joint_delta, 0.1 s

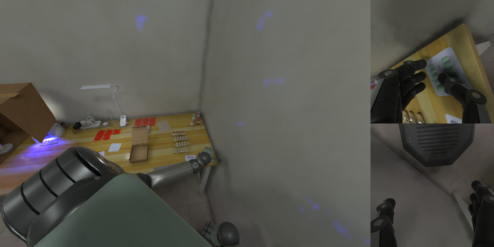R joints -15 15 -43 105 -1 -84 -44, 255 -52 719, 0 0 -100, 0 100 0, 126, tips 0 -75 145, 23 74 147, 0 74 147, -23 74 147. L joints 10 18 -34 82 15 -52 36, 624 215 777, 63 13 -76, -74 -17 -65, 20, tips 0 19 144, 23 -19 147, 0 -19 147, -23 -19 147. Torso joints 842. Camera 119 50 1574, 58 43 -69, 60 -80 0

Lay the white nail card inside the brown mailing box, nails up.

R500500501501500499500500 L491500475517535491492505t500505502i500500500m500500500r500500500
